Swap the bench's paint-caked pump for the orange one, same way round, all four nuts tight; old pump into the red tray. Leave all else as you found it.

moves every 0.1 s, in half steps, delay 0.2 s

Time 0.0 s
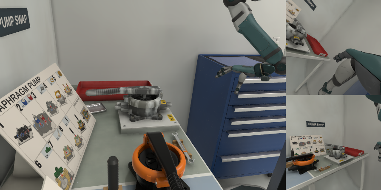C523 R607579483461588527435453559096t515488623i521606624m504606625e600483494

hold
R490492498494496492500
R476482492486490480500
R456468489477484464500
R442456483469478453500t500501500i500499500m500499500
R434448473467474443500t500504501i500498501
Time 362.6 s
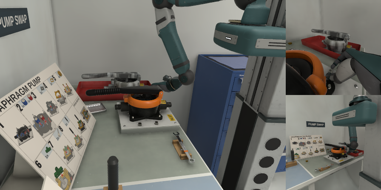C523 R511607490442579480464497593010t516530624i515565625m507544575e522489493

Rt499507498i501492498m500500497
Rt499509498i501491498m500500497
Rm500500497
R500504502t498506499m500500497
Ri501495499m500500497
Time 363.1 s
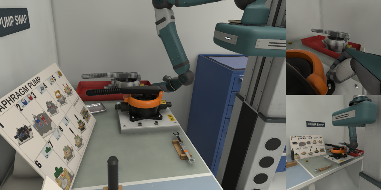C523 R511608489442579480464497593003t518534623i516559624m507544572e522489493

Rt498506498m500500497
Rt498507498i501494498m500500497
Rm500500497
Ri501494498m500500497
Rm500500497
hold
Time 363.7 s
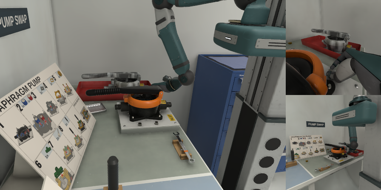C523 R511608490442579480464497593002t518535623i516558624m507544566e522489493

Rm500501498
hold
R500500502
R500498502
R500496502
R502494500t499504499i500497499
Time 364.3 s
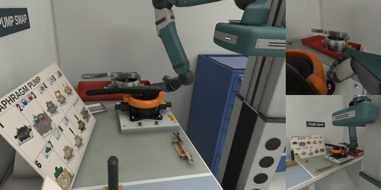C523 R511608490442579480464497593002t517535623i516559624m507545563e522489493

R502494500t500501500i500499500m500500501
Rm499500502
hold
Rt501502500m500499502
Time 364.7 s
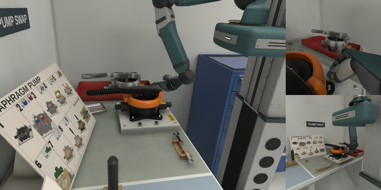C523 R511607490442579480464497593003t516534623i516559624m507545564e522488494

R500498500m500499502
R504484496
R512470490
R530470475500498500500t501503499
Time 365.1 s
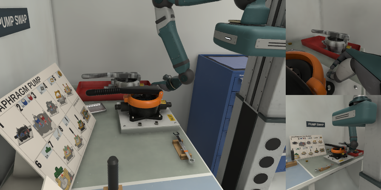C523 R511607490442579480464497593003t516534624i516560625m507544566e522488494

R543480461500496500500
R535494457500494500500i500497499
R515502468500494502500t501504499i500495499
R502504482t501502499i500497499m500501499
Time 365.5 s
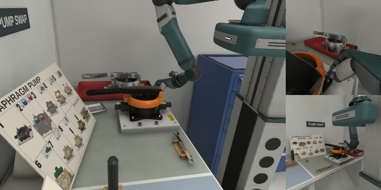C523 R518601484443579479462497592002t517535624i516560625m506544566e521486493

R498502492500498500500t501502500
Rm500501500
Rm500500501
R500502500t500503499i500498500
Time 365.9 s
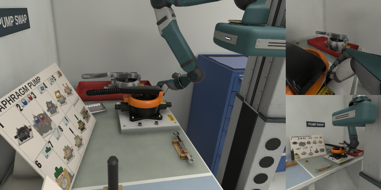C523 R518602481443579477459497591003t517534624i516559624m506545566e520489490

R500504500
R502508500
R502510500i500496499
R500510500t498503499
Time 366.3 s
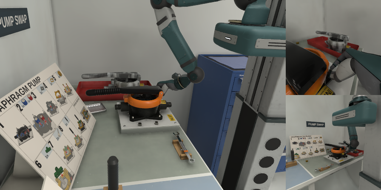C523 R518602481443579477459497591003t517535624i516560625m506544566e520489490

R500508500i500497499
R500504500t498504499
R500498500t499505499i500496499
R500492500t500506499i501495499m500500499
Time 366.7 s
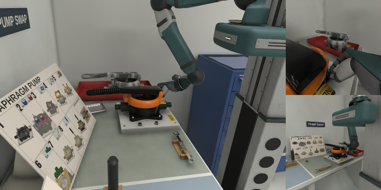C523 R519604481443579477459497591003t517535624i516559625m506544566e520491490

R500486500t500505499i501496499m500500498
R500484500t500503499i500497499m500500499
R500488500i500498499
Rt499502500i500499500m500500501
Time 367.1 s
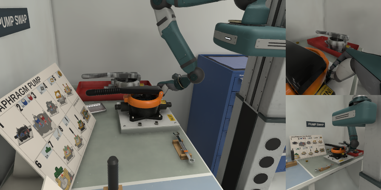C523 R519602481443579477459497591000t516536624i516558625m506544565e520490490

Rt499502500i500498500
Rt499500501i500500501m500499509
Rt500501501i500499501
Rt500502501i500498501
